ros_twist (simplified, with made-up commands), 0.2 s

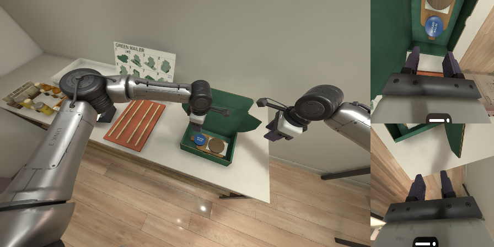R 534 -220 1055, 1 8 -100, 98 -17 -1, 36. L 523 53 999, 1 -7 -100, -100 6 -1, 52. Base. Head 18 58. Camera 226 21 1467, 50 16 -85, 31 -95 0

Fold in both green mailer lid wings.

right_twist: {linear: {x: 0.034, y: 0.044, z: 0.057}, angular: {x: 0.16, y: -0.03, z: 0.29}}
right_gripper: {position: 0.036}
left_twist: {linear: {x: 0.015, y: 0.198, z: 0.120}, angular: {x: -0.10, y: 0.04, z: 0.00}}
left_gripper: {position: 0.036}
cmd_vel: {linear: {x: 0.000, y: 0.000}, angular: {z: 0.00}}
head: {pan: 0.00, tilt: 0.00}
